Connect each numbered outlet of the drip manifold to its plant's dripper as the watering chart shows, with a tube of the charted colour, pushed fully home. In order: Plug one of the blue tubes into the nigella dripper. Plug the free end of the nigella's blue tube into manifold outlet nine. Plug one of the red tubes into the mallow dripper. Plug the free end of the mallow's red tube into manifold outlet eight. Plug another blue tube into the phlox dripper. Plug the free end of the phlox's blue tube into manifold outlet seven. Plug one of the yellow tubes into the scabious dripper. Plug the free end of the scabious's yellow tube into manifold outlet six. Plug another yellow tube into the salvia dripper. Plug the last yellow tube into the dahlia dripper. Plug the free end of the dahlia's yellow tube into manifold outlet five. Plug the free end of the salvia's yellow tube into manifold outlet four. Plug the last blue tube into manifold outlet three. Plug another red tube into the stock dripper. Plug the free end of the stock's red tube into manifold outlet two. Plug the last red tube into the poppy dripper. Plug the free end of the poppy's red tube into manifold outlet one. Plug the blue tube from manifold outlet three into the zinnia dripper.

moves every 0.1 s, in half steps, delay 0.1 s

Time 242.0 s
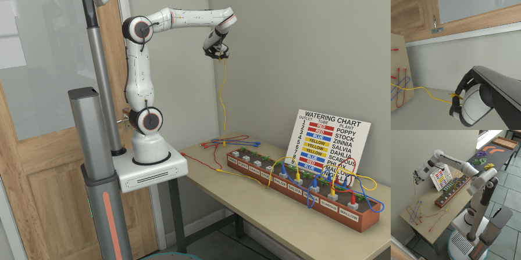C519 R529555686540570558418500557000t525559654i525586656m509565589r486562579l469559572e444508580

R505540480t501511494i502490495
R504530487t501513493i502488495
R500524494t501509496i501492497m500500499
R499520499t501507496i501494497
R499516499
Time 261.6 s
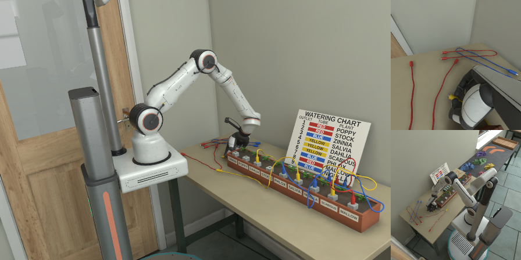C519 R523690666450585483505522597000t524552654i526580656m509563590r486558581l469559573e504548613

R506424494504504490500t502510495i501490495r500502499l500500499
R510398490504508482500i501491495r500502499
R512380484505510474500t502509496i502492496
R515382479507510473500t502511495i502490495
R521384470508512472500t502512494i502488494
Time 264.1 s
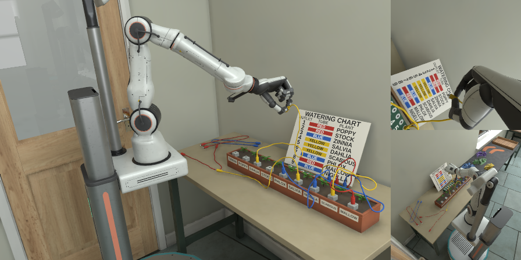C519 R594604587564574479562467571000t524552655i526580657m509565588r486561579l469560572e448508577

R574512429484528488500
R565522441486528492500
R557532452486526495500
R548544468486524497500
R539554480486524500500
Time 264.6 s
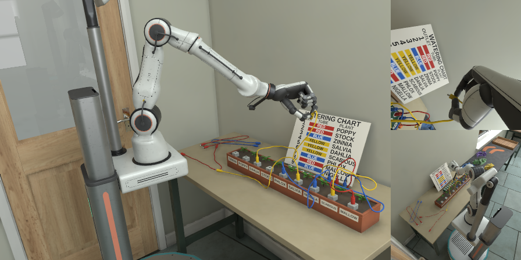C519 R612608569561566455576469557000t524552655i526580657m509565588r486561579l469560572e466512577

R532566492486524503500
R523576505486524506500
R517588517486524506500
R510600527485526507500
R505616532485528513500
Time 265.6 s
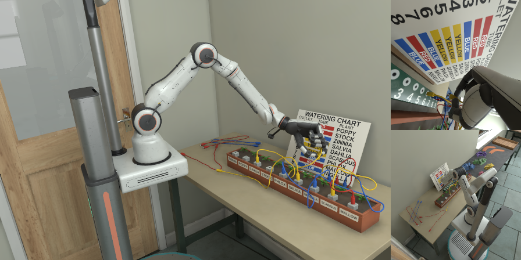C519 R619657573520558421598494521000t524552655i526580657m509565588r486561579l469560572e506541595

R493556510496510507500
R496532504
R499512501t503515492i503485491
R499500501500500500500t503513493i503487492
R497500500t502508496i501491495m500500499r500501499l500500499
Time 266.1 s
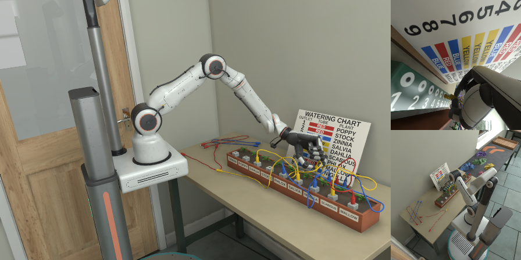C519 R618670575511556418599500513000t524552655i526580657m509565588r486561579l469560572e512553600

Rt502507496i501493495
R499498499t502507497m500499500
Rl501500501
hold
hold
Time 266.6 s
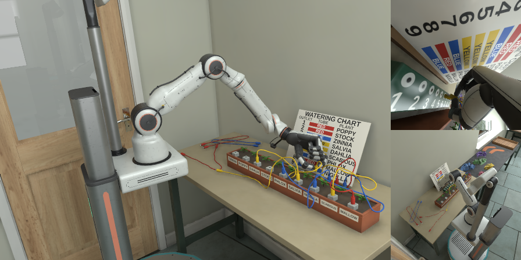C519 R618670575510556418599500513000t525552655i526580656m510564588r486562579l468560571e512553601

hold
R497506497
R494514494
R493516493t501506498i501494497r500499500
R493514493t501505498
R496514496
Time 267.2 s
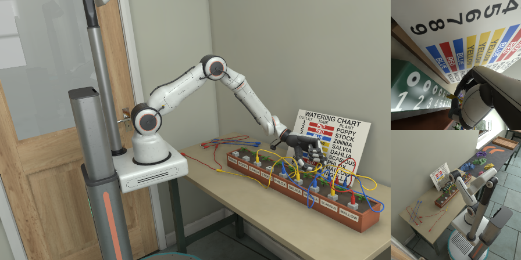C519 R617673575510556418599500513000t525552655i527580656m510564588r486562579l469560572e513554600

R497512497
R500506497
R501502496
R500502500
R499502504t502506497i501493496m500500501
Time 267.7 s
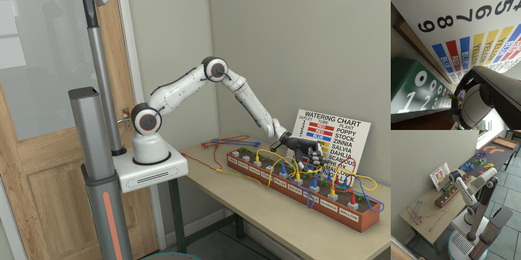C519 R617675574510556418599500513000t525552655i527580656m510564588r486561579l469560572e514556600

R497502509t502507497i501492496
R497504509t502509496i502491495
R497504509t502510496i502489494
R497504509t502511495i502488493
R496504507t503512494
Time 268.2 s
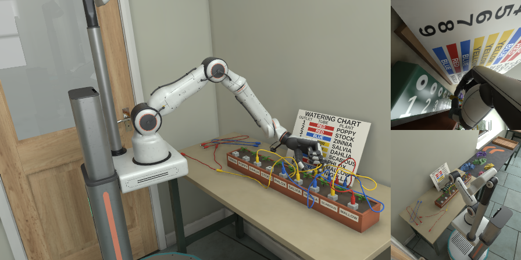C519 R617676575510556418599500513000t525552655i527580656m509564589r486561579l469560572e514556601

Rt503512494
hold
hold
hold
hold
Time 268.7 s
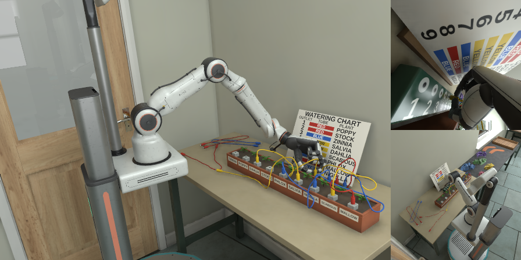C519 R617676576511556418599500513000t525552655i526580656m509564589r486561579l469560572e514557602

hold
hold
hold
hold
hold
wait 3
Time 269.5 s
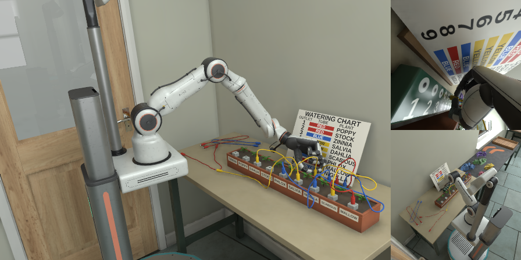C519 R617676576511556418599500513000t525553654i526580656m509564589r486561579l469560572e514557602

Rt503514493i503485491r499500500
Rt504523488i505478486m500500501r499500501
R497506500t504525486i505476484
R497510500t504526486i505475484
R496514501i506475483m500500499r500500499
R494516500500500500500
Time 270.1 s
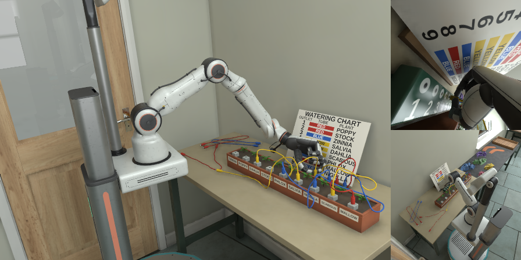C519 R617677577511556418599500513000t524553654i526580656m509564590r485561580l469560572e515557602

R494514500
R493514502
R493514502
R494516503
R496516501
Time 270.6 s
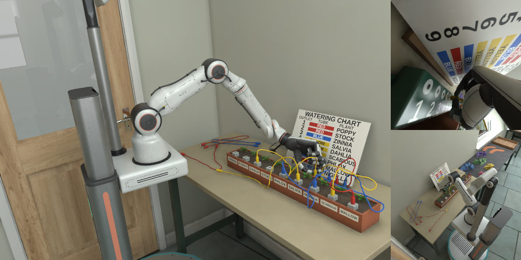C519 R617677577511555418599500513000t523553654i526580656m510564589r485561580l469560572e515558602

R499512499
R497510500
hold
R496506499
R496502499
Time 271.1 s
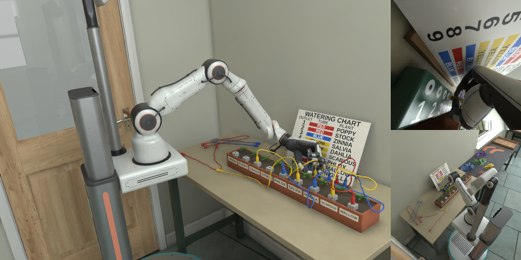C519 R617678577511556418599500513000t523553655i526580656m510564589r485561580l469560572e515559602

R497500500
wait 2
Rt503514494i503486492
Rt500500499i500499500
Rt500499500i500501500
Rt500498500i500502500
Rt500498500i500502500
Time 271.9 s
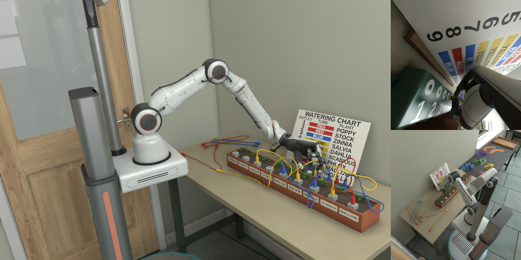C519 R617678577511556418599500513000t523552655i526580657m509564589r485561580l469560572e515558602

Rt500497500i499503500
hold
Rt501499500i500502500m500498507r500497504l501497504
Rm500499508r500497509l501496506
Rm499500508r500497509l500499506
